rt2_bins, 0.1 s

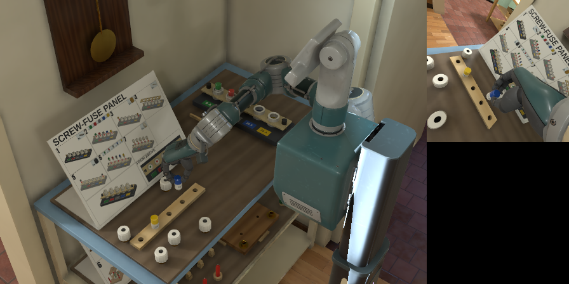R 435 94 133, 0 0 -100, 86 50 0, 14, tips 15 32 124, 24 60 125, 6 60 125, -10 42 56, -22 41 51. Base. Camera -354 931 1309, 46 -58 -67, -79 -62 0

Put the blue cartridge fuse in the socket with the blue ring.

0 129 110 129 128 128 113 255 128 128 128 128 128 128 128 128 128 128 128 128 128 128 128 128 128 128
